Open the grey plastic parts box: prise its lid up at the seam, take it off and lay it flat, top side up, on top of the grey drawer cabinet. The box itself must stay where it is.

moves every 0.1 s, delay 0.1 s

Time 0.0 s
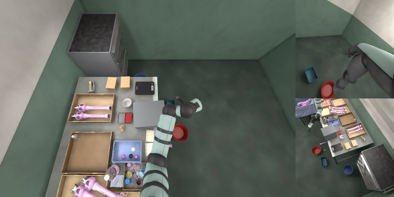C570 R574674297504599513590491543096t515488623i526605624m505606625r484606622l460602603e512645217

hold
B500498502
B499494506
B498488512
B498482519
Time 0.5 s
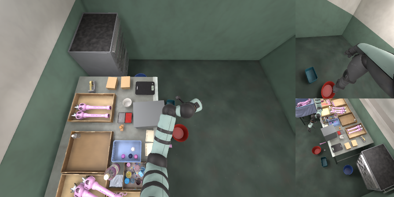C570 R574674297504599512590491543096t515488623i526605624m505606625r484606622l460602603e511645217

B498476525
B497470531
B496464536
B496459542
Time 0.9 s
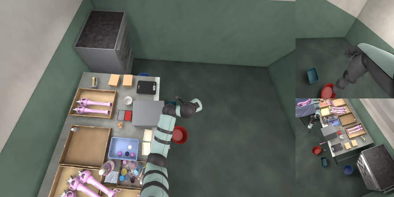C570 R574674297504599512590491543096t515488623i526605624m505606625r484606622l460602603e512645217

B496455547
B496451551
B496446556
B496442560
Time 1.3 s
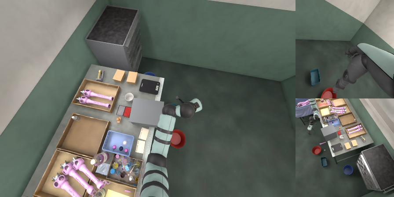C570 R574674297505599512590491543096t515488623i526605624m505606625r484606622l460602603e510645218

B496439563
B496436566
B496433569
B495431571
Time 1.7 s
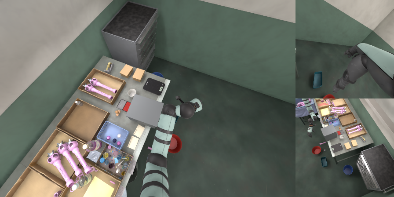C570 R574674297505599512590491543096t515488623i526605624m505606625r484606622l460602603e509645218

B495430573
B496429574
B496428575
B496428574
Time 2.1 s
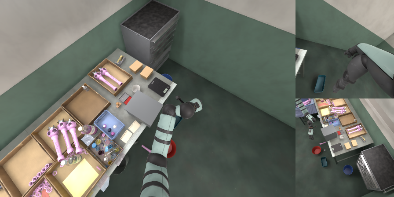C570 R574674297505599512590491543096t515488623i526605624m505606625r484606622l460602603e509645218

B495429574
B495430573
B496431571
B496433569
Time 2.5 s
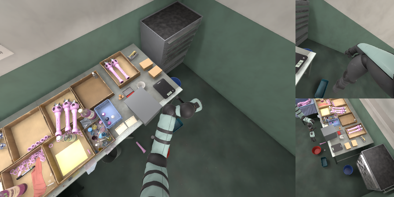C570 R575674297505599512590490543096t515488623i526605624m505606625r484606622l460602603e509645218

B496435567
B495438564
B495442560
B496445557
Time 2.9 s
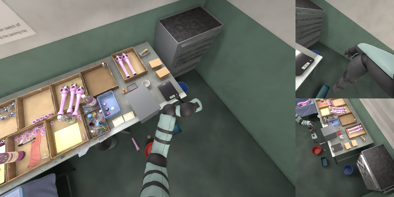C570 R575674297505599512590491543096t515488623i526605624m505606625r484606622l460602603e512645217

B496449552
B496454547
B496459542
B497465537
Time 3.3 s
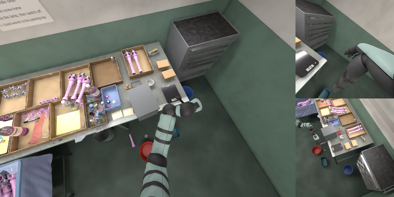C570 R575674297505599512590491543096t515488623i526605624m505606625r484606622l460602603e512645217

B497470532
B497475526
B498481520
B499487514
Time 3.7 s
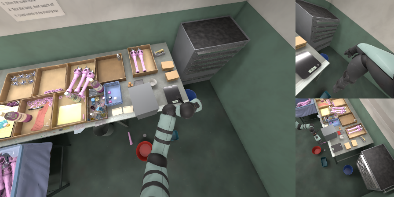C570 R575674297505599512590491543096t515488623i526605624m505606625r484606622l460602603e512645217

B499493507
hold
hold
hold
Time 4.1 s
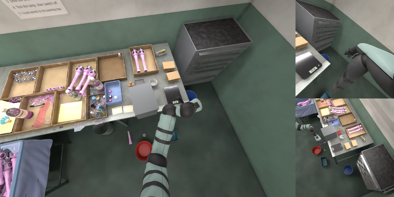C570 R574674297504599512590491543096t515488623i526605624m505606625r484606622l460602603e512645217

hold
R494502499499495496500t500501500i500499500m500499500r500499500l500499501
R487505498499489491500t500504501i500498501r500496500l501497502
R479507496499484488500t500517504i499490503m500493501r500495500
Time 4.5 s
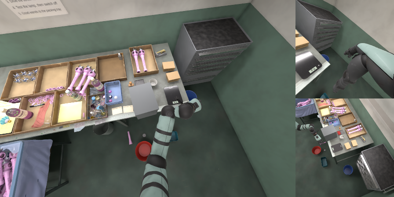C570 R571675296512599512583484553096t515491624i526604625m505605625r484603622l461600604e510647213

R475506497500480486500t500505501i500495501m500497500r500498500l500499500
R471504496502479485500t500502500i500496500m500496500r500497500l500498501
R468502495503478486500t500498499i500501499m500496500r500495500l501497502
R466500494504477487500t500501499i500503498m500496500l501497502
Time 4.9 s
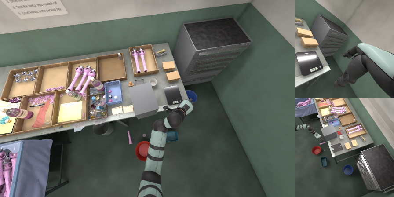C570 R559676295528594520556467576085t515497625i525595628m505599626r485598622l462596606e504653193

R465499492505477488500t500503500i500503498m500496500r500495500l501497501
R464500490506478490500t500503500i500499498m500496500r500495500l501497501
R465500490506479492500t500504500i501508498m500496500r500495500l501497501
R467501490506480494500i501509498m500496500r500495500l500499501
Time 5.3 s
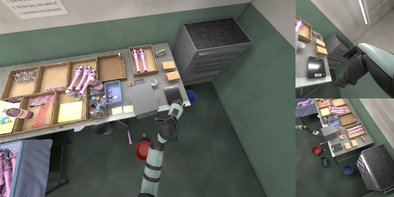C570 R543675291533587537523455586081t515501625i525599626m505594626r485592622l463588609e499653172

R468503491507481496500t500503500m500496500r500495500l500499500
R468505491507482499500t500503500m500495500r500495500l500498500
R468505492507483501500t500503500m500495500r500495500l501496500
R469506494507483503500t500503500m500495500r500495500l501496500
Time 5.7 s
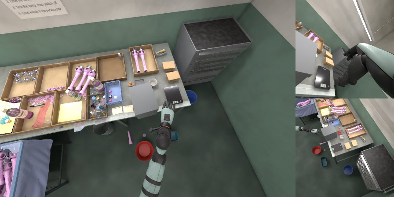C570 R530677289524582551502447585076t515504625i525601626m505589626r486587622l464586609e494651161

R469506495506483505500t500504500m500495500r500495500l501496500
R469505496507483507500t500507500m500495500r500495500l501497500
R470504495507483509500t500503500m500495500r500497500
R473503494506484509500t500503500m500496500
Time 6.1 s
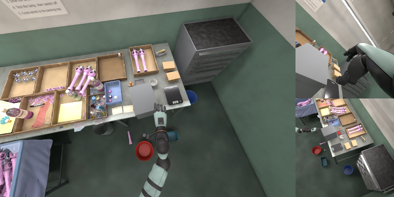C570 R514679286499577564485437576067t515510625i525601626m505582626r486581622l465581609e489651162

R477501494505486509500t500503500
R483499494504489508500
R489498495503492506500t500503499i500499500m500498499r500505500l499505500
R495499497t500514498i500493502m500495499l499504500
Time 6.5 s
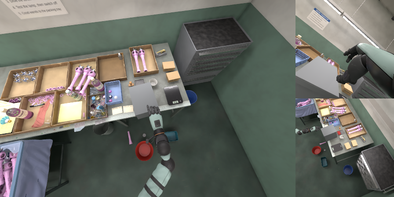C570 R506678284483572567481431570062t515513625i525600626m505580625r486582622l464583609e488651166

R499500500500498502500t499500500i500501500m500501500r500499500l500498500
R500500501500499501500i500500498m500502500
R501500501i500498498
Ri499493499
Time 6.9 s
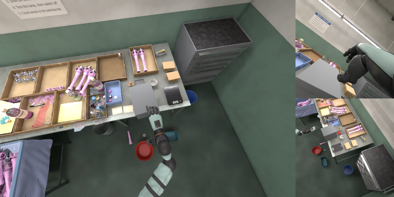C570 R506678284481572567481430569059t514514625i525595626m505580625r486581622l465581609e489652166

Ri499492500
R500503500i499490500e500503500
R500510500i499490500e500510500
R500517500t501510499i500498500m500497500e500517500
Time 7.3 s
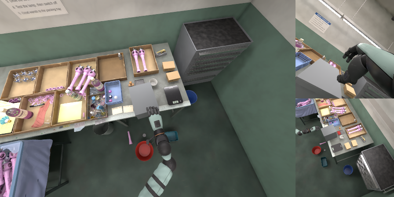C570 R506678284481572567481431569053t514513625i524583626m505580625r486581622l465581609e489651166

R500522500t501500500i500500499m500500501e500520500
R500525500i500498500m500501500e500520500
R500523500t500495500i500496500e500520500
R500521500e500520500
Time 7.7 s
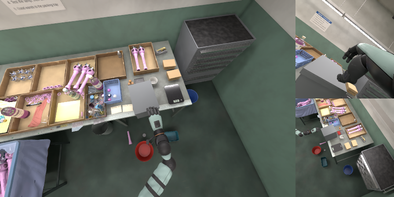C570 R506680284481572567481430569052t515514624i524582625m505580625r486581622l465581609e489652167

R500520500e500520500
R500519500e500520500
R500520500e500520500
R500520500e500520500
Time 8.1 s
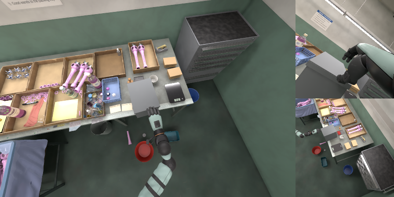C570 R506680284481572567481430569052t515513624i524580625m505581625r486581622l465581609e489652167

R500517500e500520500
R501511500e499518499
hold
R500500500
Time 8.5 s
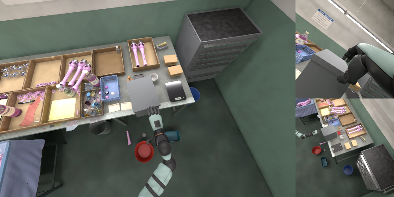C570 R506678284481572567481430569052t515513624i524580625m505581625r486581622l465581609e489652166

hold
hold
hold
R497509507502500500500
R494516514504500501500
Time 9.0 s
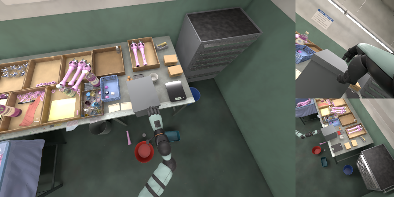C570 R506678284481572567481430569052t515513624i524580625m505581625r486581622l465581609e490652167

R493517516504500501500
R493514515504500501500
R493511514505500501500
R494509513505500501500
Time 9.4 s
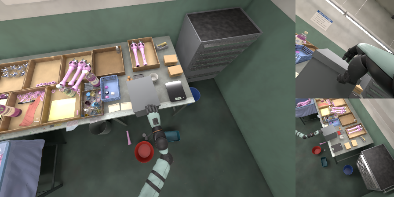C570 R502685292480567572482426564052t515513624i524580625m505581625r486581622l465581609e494653170

R496507512504500501500
R497504511504501502500
R497502509
R497501507
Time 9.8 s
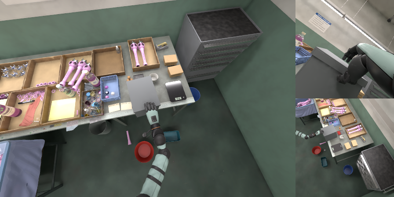C570 R500688297479561576484421559052t515513624i524580625m505581625r486581622l465581609e497653173

R499500504
R500498501
R500496500
R500495500
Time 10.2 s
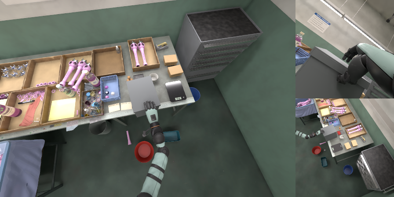C570 R500687298479562576484421559053t515513624i524580625m505581625r486581622l465581609e497653173

R500494500
R500492501t500502500
R500491501
R500491500
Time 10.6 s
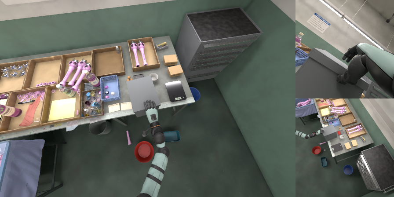C570 R500684298479562576484421559054t515512624i524580625m505581625r486581622l465581609e497653172

R500491500t500503500
R499491501
R499490502499500499500t500503500
R499490504t500504500
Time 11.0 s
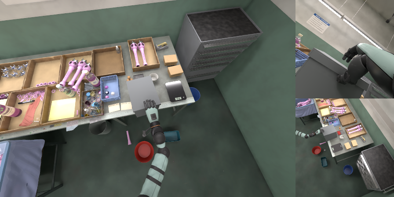C570 R500680299479562575483422560054t515512624i524580625m505581625r486581622l465581609e497653171

R499492506498500500500
R498494507498500500500
R498496507498500499500
R498499508
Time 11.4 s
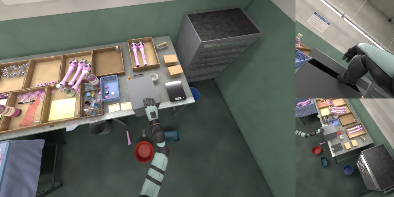C570 R499677301480564574483423562052t515514624i524580625m505581625r486581622l465581609e498653173

R497500509499500500500
R497500511499500500500
R497500512499500499500
R496500513499500499500
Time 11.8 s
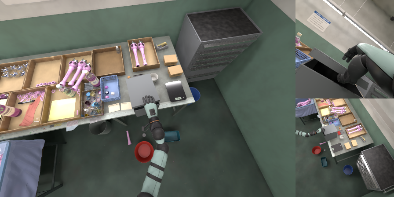C570 R498677305480566573482425563051t515514624i524580625m505581625r486581622l465581609e500653176

R495500514499500500500t501501500
R496499514499500500500
R498499509
hold
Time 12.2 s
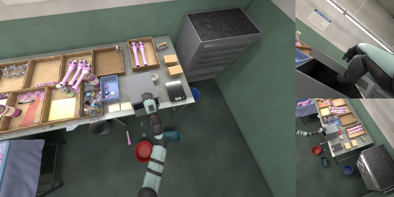C570 R496677311480567572482426564051t516514624i524580625m505581625r486581622l465581609e501653180

Rt500499500
hold
R500501500t499497500i500501500m500501500r500501500l500501500
R500505500
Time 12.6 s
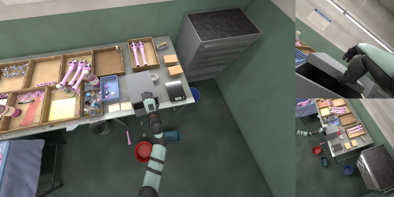C570 R497677311480567572482426564052t515514624i524580625m505581625r486581622l465581609e501653180

R500508501l500502500
R499510502t500499500i500501500m500501500r500501500
R499510504t500498500i500502500r500502500
R498510506501500500500m500501500r500501500l500501500
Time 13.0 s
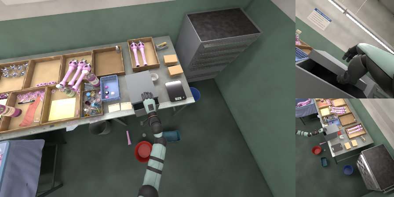C570 R496682313480567572482426564056t515511624i524582625m505582625r486583622l464583609e502653182

R498509509502500501500t501500500i500499500m500500501l500499500
R497508511504500501500t500501500i500499500r500499500l500499500
R497507512506500501500t500502500m500498500r500498500
R496507511507500502500t500502500i500499500m500499500r500497500l500498500
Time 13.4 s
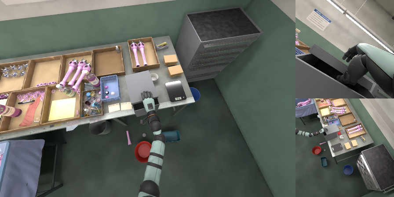C570 R495685318479561576483421559055t515512624i524582625m505581626r486582622l465582609e503653187

R497505509508500503500t500509499i500495499m500497499r500495500l501495500
R498503505508500503500t500502500i500497500m500497500r500498500l500498500
R499501503508500502500t500504500i500495500m500495500r500496500l501496500
R500500501507500502500t500503500i500496500m500495500r500495500l501496500
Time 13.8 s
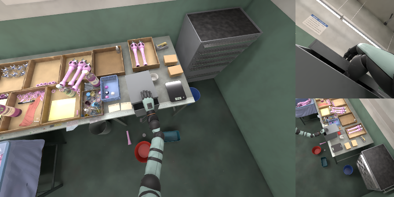C570 R494686320477552583486414550047t515516624i523578625m505578625r486578622l465578609e505653192

R501499499506500502500t500504500i500495500m500495500l501496500
R501498498506500502500t500504500i500496500m500495500r500495500l501496500
R501498498506500501500t500503500i500496500m500495500r500495500l501496500
R501497498505499501500t500504500i500496500m500495500r500495500l501496500
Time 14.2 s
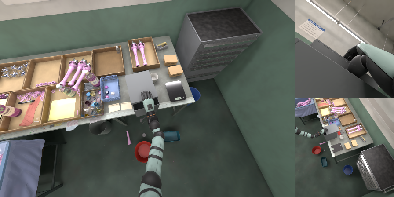C570 R494685319476543587488410541036t515521624i523572625m505571625r487571622l467573609e505652194

R500498498505500502500t500504500i500496500m500495500r500495500l501495500
R500497498506500502500t500499500i500496500m500495500r500496500l501495500
R500497498506500501500i500496500m500495500r500495500l501495500
R501496499505500501500i500496500m500496500r500496500l501495500
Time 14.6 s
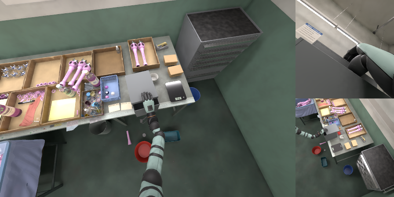C570 R495683319475535590490406533030t515521624i522567625m505565625r488566622l468566609e506652197

R500496499505500502500i500496500m500495500r500495500l501495500
R500496499505499502500i500496500m500496500r500496500l501496500
R500496500505499502500i500496500m500495500r500495500l501496500
R500496501505500501500i500496500m500496500r500496500l501496500
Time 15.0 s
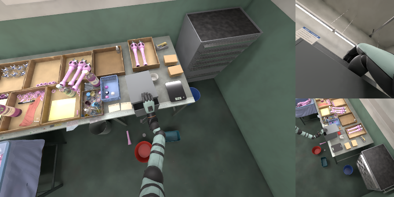C570 R494681318474527593493404526025t515520624i522562625m505560625r488560622l469561610e508651201

R500497500504500501500i500496500
R500497500503500501500t500505500i500499500r500497500l501497500
Rt501514497i500496498m500498498r500496500l501497500
Rt502525493i499491496m500495497
